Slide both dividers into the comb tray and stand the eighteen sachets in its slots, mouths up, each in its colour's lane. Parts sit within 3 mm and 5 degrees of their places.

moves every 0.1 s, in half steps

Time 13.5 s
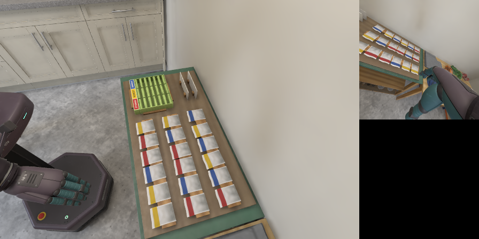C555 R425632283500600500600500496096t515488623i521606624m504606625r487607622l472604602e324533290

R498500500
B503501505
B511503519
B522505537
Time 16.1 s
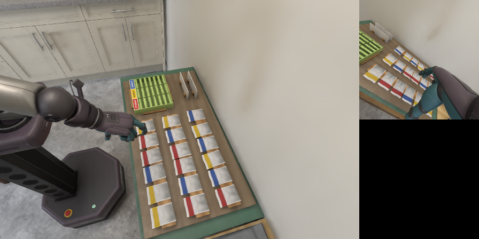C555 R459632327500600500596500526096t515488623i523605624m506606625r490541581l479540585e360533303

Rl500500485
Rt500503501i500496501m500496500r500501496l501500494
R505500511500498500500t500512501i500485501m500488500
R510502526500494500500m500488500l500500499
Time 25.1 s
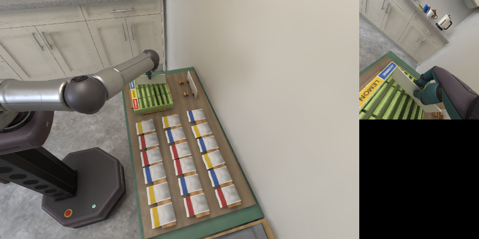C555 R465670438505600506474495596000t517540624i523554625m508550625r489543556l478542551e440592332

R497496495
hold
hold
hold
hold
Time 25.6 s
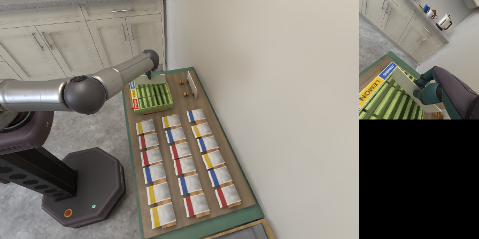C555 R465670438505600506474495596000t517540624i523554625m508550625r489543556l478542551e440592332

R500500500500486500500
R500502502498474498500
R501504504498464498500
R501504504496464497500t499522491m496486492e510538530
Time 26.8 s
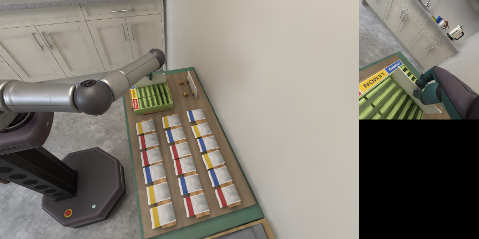C555 R466672439505600506453497588000t517540624i523554625m508550625r489543556l478542551e442599336

R498506498
R498506498
R498504498500496500500
R498504498500494500500
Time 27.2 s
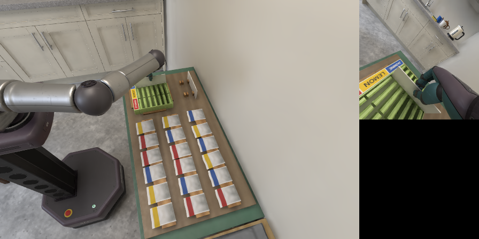C555 R466673439505600506452497588000t517540624i523554625m508550625r489543556l478542551e442599336

R496504497500496500500
R496506497500500500500
R496504497500506500500
R496504497500510500500t498522491
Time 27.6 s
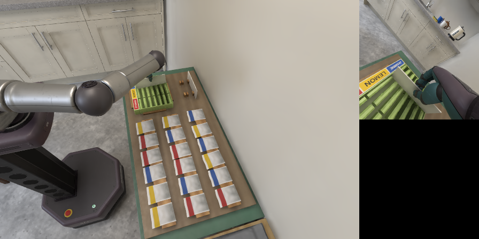C555 R465674439505600506453497588000t517539624i523554625m508550625r489543556l478542551e442600336

R496506497
R496506497500502502500
R496508497500496502500
R498508500499494504500
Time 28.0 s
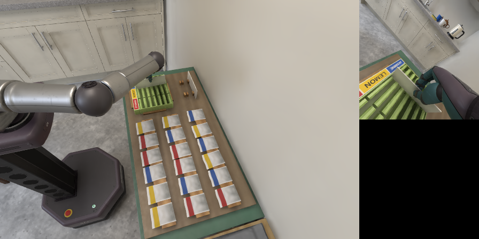C555 R465675439505600505454497589000t516539624i523554625m508550625r489543556l478542551e442600336

R500512500499496506500
R502512500499500506500
R502510500499500506500
hold
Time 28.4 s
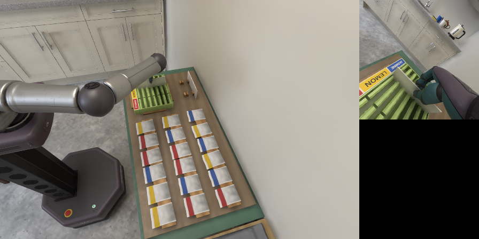C555 R465678439501600505453496588000t516539624i523554625m508550625r489543556l478542551e442603338

hold
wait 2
R500508498498500502500
R502518500497500504500
R502526500497500506500
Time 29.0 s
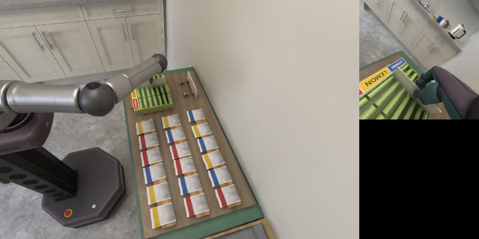C555 R466679439500600504453496588000t516539624i523554625m508550625r489543556l478542551e442604339

R502526500
R500520498
R500514500
hold
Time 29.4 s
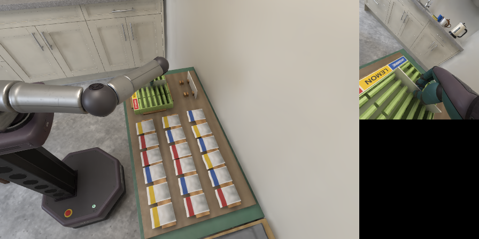C555 R466683439498600503453496588000t516539624i523554625m508550625r489543556l478542551e443606340

hold
R498500498
Rt497522491m497486491
hold
hold
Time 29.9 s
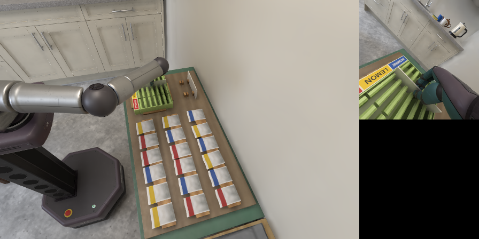C555 R466683439498600503453496588000t516539624i523554625m507550625r489543556l478542551e443607341

Rt499511496i500496498m499493496
Rt501500500i500499500m501500500
Rt500498500i500502500m501502500
Rt500496500i500504500m501504500
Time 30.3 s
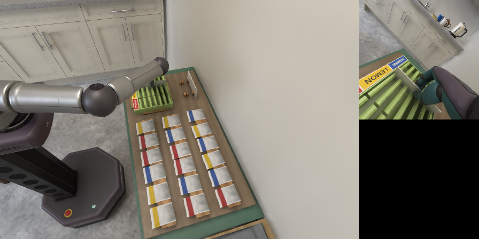C555 R466683439498600503453496588000t517538625i523555625m507551625r489543556l478542551e443607340

Rt499490500i500511500m501514500r500499502l500499501
Rt499485499i500515500m500518500r501497503l501498505
Rt499490500i500510500m499513500r500498506l500499503
Rt499496500i500504500r500499504l501498505
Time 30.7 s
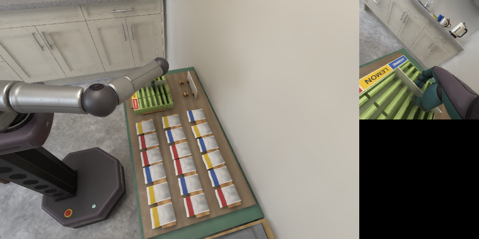C555 R466683439498600503453496588028t515525624i523568625m507567625r490540559l478540554e443607340

Rr500500503l500500503
Rr500500502
Rr500500502l500500502
Rr500500502
Rr500500502
Rr500500502l501500501
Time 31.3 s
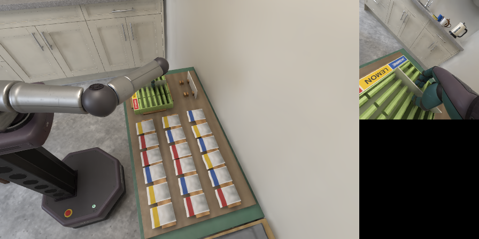C555 R466683439498600503453496588028t515526625i523568625m506568625r490540564l478540558e443607340

R498490498r500500502
R498474498
R500456498500504500500r500500501l500499501
R504440499500510500500e497468490
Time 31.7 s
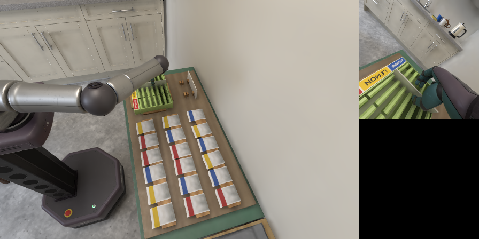C555 R466680439498600503454496589028t515526625i523568625m506568625r490540566l478539559e442605340

R510440499500522500500e496460485
R518450501500534500500e495460481
R524466501500544500500e494460483
R526478502500550500500
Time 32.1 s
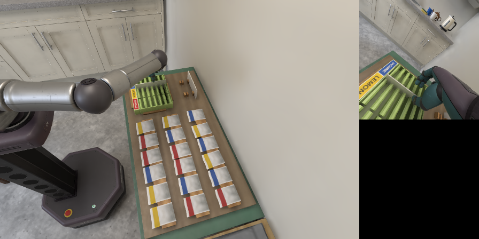C555 R469672439499600503471496596028t515526625i523568625m506568625r490540566l478539560e442598337

R526484502500552500500
R526490502498552500500
R526490500498552500500
R526492502500552500500
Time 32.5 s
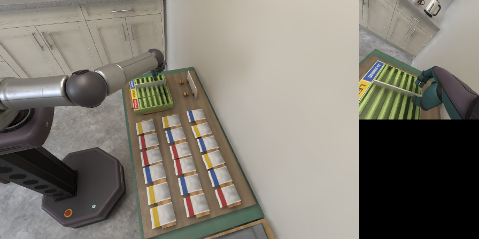C555 R473671440499600502495497600028t515526625i523568625m506568625r490540566l478539560e440590337

R528492502500552500500
R530492502500552500500
R534492503500552500500
R538490501498552500500
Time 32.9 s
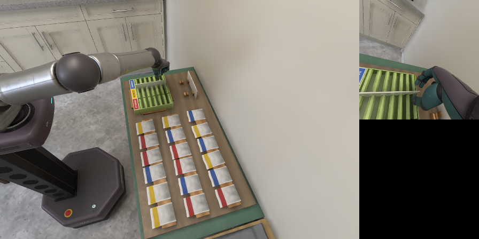C555 R479670440500600502527498596028t515526625i523568625m506568625r490540566l478539560e438580341

R542490502498552500500
R548488503498552500500
R556488504500552498500
R564486505500552498500
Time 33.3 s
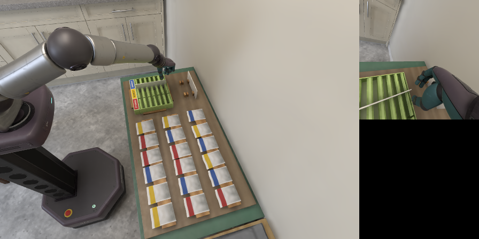C555 R487669441500600501553499585028t515526625i523568625m506568625r490540566l478539560e433571351

R574484506500552498500
R584482508498552500500e483498580
R598480508498552500500
R612480510498552500500
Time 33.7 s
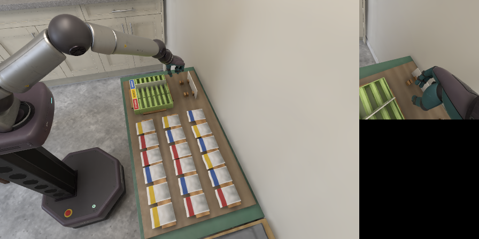C555 R501666442500600501575500566028t515526625i523568625m506568625r490540566l478539560e430569364

R620488511500552500500
R618498511500552500500
R604516509500550498500
R582534506500546498500
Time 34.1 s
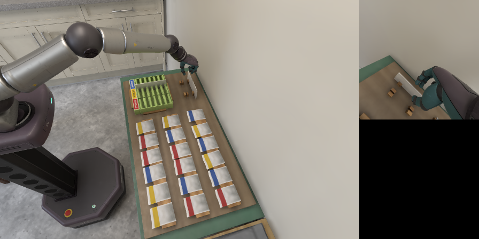C555 R519667444499600501591500542028t515526625i523568625m506568625r490540566l478539560e431580376

R556546504498538498500
R534548501498528498500
R516538500500518498500
R506522499500510498500
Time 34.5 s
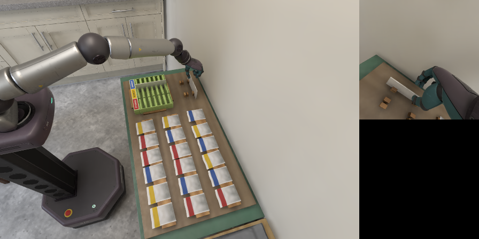C555 R525674445500600500596500528028t515526625i523568625m506568625r490540566l478539560e431592384

hold
R498502498
hold
hold
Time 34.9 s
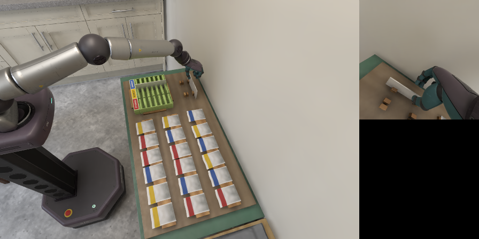C555 R525675445500600500596500527028t515526625i523568625m506568625r490540566l478539560e431594385

hold
hold
R499514496t500506500i500495500m500496500
R499532496500502502500
R499544496t500506500i500495500m500496500
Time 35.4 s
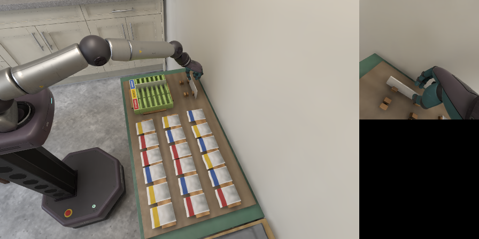C555 R525678445500600500596500526019t515530625i524564625m506565625r490540566l478539560e431595385

R499546496t500506500i500495500m500495500
R498536498t500505500i500495500
R497528495t500505500i500495500m500495500
R498514498t500505500i500495500m500495500
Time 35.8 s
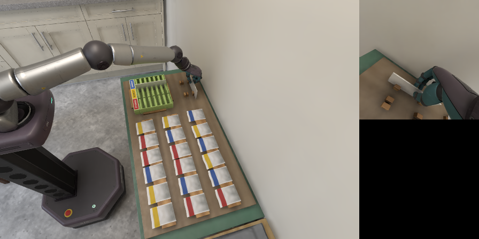C555 R525684445499600500597501526008t515536625i524558625m506560625r490540566l478539560e432600386

Rt500505500i500495500m500495500
Rt500506500i500495500m500495500
Ri500494500m500495500
Rt500502499i500499499m500495500
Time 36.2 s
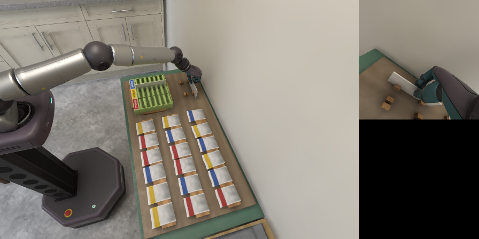C555 R525684445499600500597501526000t515539626i524554626m506555626r490540566l478539560e432601386

Rt501507498i499497499m500498499
Rt502517494i498494497m499496497r500500498l501501498
Rt503525490i498490496m499492495r500500497
Rt503524489i497488495m499490494l501501497
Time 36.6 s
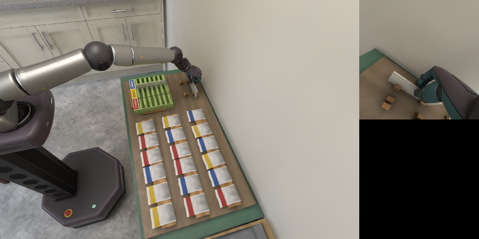C555 R525684445499600500597501526000t515541625i524554626m506555625r490540564l479540558e432601386

R496496497i497487495r500500497l501500497
R496484497m499489494r500500497
R498468498l500500498
R497440495500496498500m499490495r500500497l500500498
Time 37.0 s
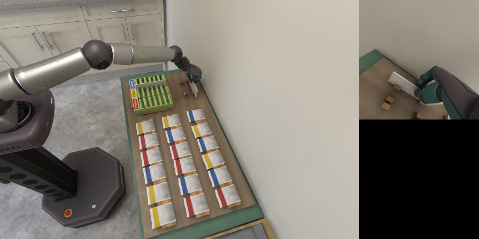C555 R525682445499600500597501526000t515541624i524554626m506554625r490540561l479540555e432599386

R495420495500492498500
R485418492500478498500r500501497l500501498
R477432489500466498500
R470450486500456498500r500501498l500501498
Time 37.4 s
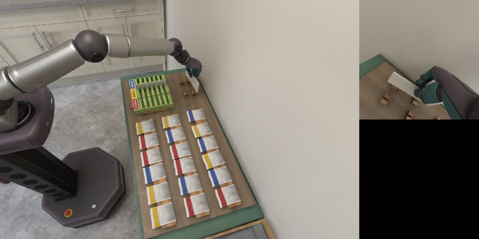C555 R523671444501600500593499537000t515542624i524554626m506554625r490541558l478541553e432589382

R470462484500452498500
R468472483500450498500e521474422
R468476483500448498500r500501499l500501499
R468480485501448496500
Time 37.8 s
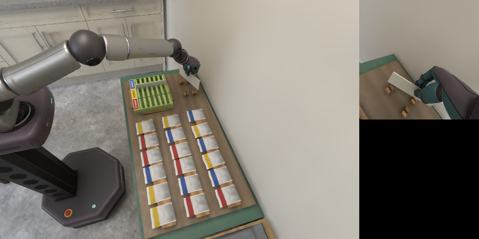C555 R519667442502600500581499558000t515542624i524554626m506554625r490541557l478541552e434582370

R466480485501448496500
R462482482500448498500t502523491r499501499
R460482480500448498500
R455484475500448498500
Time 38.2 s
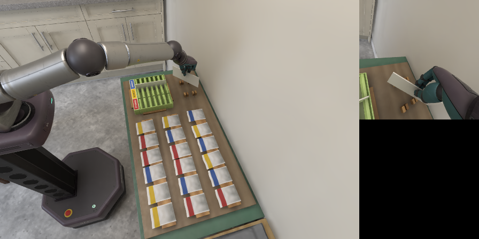C555 R514664440503600500562498579000t515541625i524553626m506554625r490542556l478542551e437582358

R449484475500450498500
R441484471500450498500
R434484468502450498500
R422484463502448498500
